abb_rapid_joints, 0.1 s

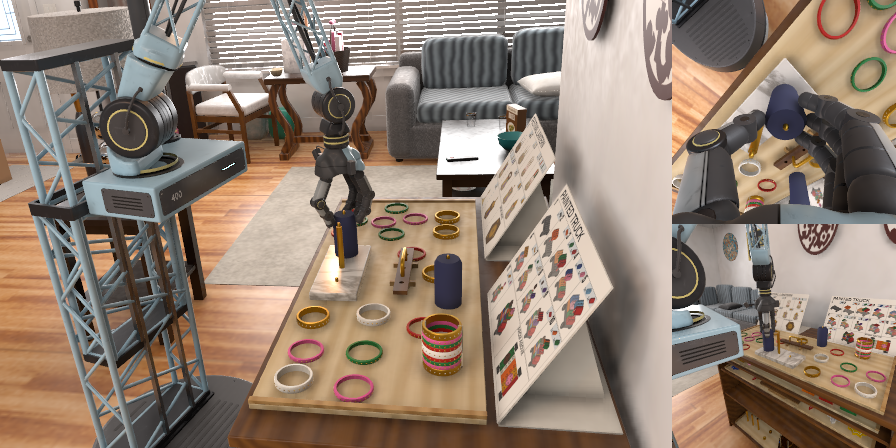R joints -18 26 12 137 -17 18 -11, 444 214 141, 1 1 -100, 55 83 1, 53, tips 0 -37 176, 30 27 177, 0 39 178, -30 28 177. Torso joints 574. Base. Camera 1045 -1046 723, -41 82 -40, 91 41 -7
MoveAbsJ [-18.0,26.3,12.2,136.6,-17.2,17.7,-11.2], vmax, fine, tool0;
g_MoveTo 52.9;
Set_thumb [0.0,-36.9,175.6];
Set_index [30.3,26.7,176.8];
Set_middle [0.0,39.3,178.4];
Set_ring [-30.3,27.8,177.3];
Set_torso [573.6];
Set_base [0.0,0.0,0.0];

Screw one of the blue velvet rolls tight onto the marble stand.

MoveAbsJ [-25.3,26.0,4.4,136.6,-7.0,17.0,9.4], vmax, fine, tool0;
g_MoveTo 37.8;
Set_thumb [0.0,-27.6,173.6];
Set_index [30.3,27.0,176.9];
Set_middle [0.0,24.4,175.2];
Set_ring [-30.3,26.5,177.0];
